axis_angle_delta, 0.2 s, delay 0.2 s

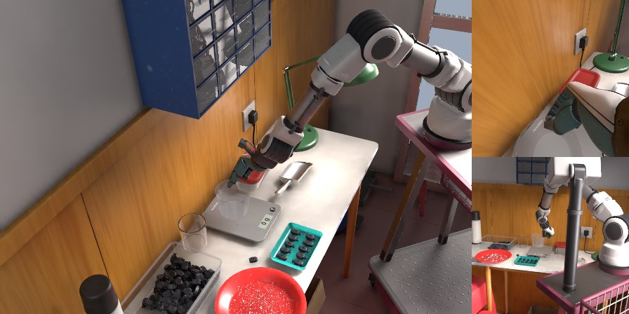R 965 -188 118, 65 2 -76, -29 -92 -27, 0, tips 15 40 124, 16 53 126, 6 45 63, -10 43 56. Camera 1241 972 1154, -20 -76 -62, -95 29 -6

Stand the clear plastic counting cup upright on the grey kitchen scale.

position: -1.1 -2.2 -2.6; rotation: -0.08 0.42 -0.91 1.2; thumb: 0.2 1.0 -0.4; index: 0.2 -1.1 -0.4; middle: 0.0 0.0 0.0; ring: 0.0 0.0 0.0
